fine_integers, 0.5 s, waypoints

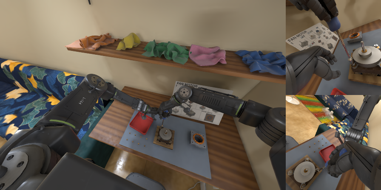R 476 7 246, -9 -10 -99, -21 97 -8, 20, tips 12 22 104, 20 53 105, 5 56 105, -8 36 46, -18 35 43. L 518 45 126, -7 -32 -94, -59 78 -22, 26, tips 12 -20 104, 20 -59 106, 5 -58 105, -8 -34 55, -18 -33 50. Base. Camera 132 27 753, 66 23 -71, 33 -94 0
47591,706,24564,3124,-30267,1428,1955,1171,2237,10449,1980,5256,10500,504,5648,10482,-846,3603,4649,-1823,3505,4277,51794,4509,12582,9009,-28014,4349,2578,1221,-2019,10421,1991,-5870,10563,529,-5843,10513,-847,-3377,5543,-1814,-3308,5025,0,0,0

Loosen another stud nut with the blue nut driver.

47707,1162,24697,-13340,-27075,137,401,1102,3213,10233,1954,5199,10481,530,4976,10265,-890,3539,4695,-1789,3506,4284,51783,4524,12580,9012,-28016,4341,2591,1232,-2009,10423,2004,-5891,10482,527,-5860,10489,-849,-3381,5553,-1767,-3280,4948,-4,4,2
